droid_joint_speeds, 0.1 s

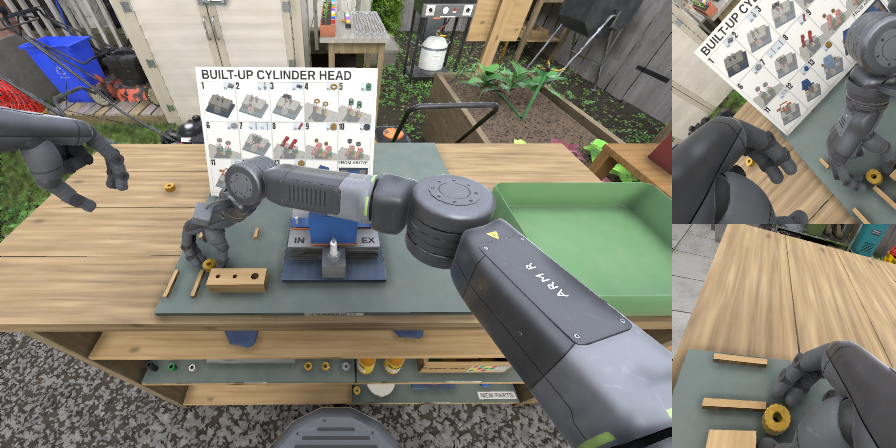R joints 84 -11 -92 59 103 -49 -1, 397 260 31, -32 11 -94, 35 94 -1, 38, tips 15 20 124, 24 73 125, 6 73 125, -10 40 66, -22 39 59. L joints 137 82 -107 121 94 -77 25, 369 333 242, 0 0 -100, -97 26 0, 32, tips 15 -23 124, 24 -70 126, 6 -71 126, -10 -40 66, -22 -39 60. Torso joints 273. Base. Head 0 45. Camera 72 1 495, 68 0 -73, 0 -100 0

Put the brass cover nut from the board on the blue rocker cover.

[0.00, 0.00, 0.00, 0.00, 0.00, 0.00, 0.00, 0.62, 0.000, 0.012, -0.005, 0.000, -0.016, 0.000, 0.000, -0.015, -0.002, 0.000, 0.000, 0.000, 0.000, 0.000, 0.000, 0.00, 0.00, 0.00, 0.00, 0.00, 0.00, 0.00, 0.66, 0.000, 0.000, 0.000, 0.000, 0.000, 0.000, 0.000, 0.000, 0.000, 0.000, 0.000, 0.000, 0.000, 0.000, 0.000, 0.000, 0.000, 0.000, 0.00, 0.00, 0.00]
